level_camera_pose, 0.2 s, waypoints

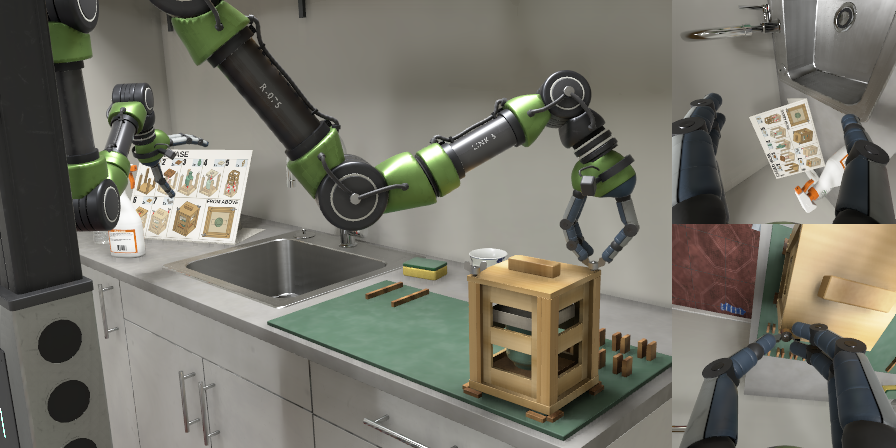R 380 321 1093, -5 100 3, -87 -6 49, 16, tips 0 -18 146, 12 17 147, -12 13 146. L -387 267 1823, 50 54 67, -54 80 -25, 126, tips 0 75 145, 12 -74 147, -12 -74 147. Base. Camera 559, -1 23 97, 100 5 0
R595580523495600503413494549016t500500500i500500500m500500500 L403567706550554567446580475126t500500500i500500500m500500500 B500500500

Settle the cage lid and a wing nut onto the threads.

R594581522494600501403494521016t500501500i500499500m500504501
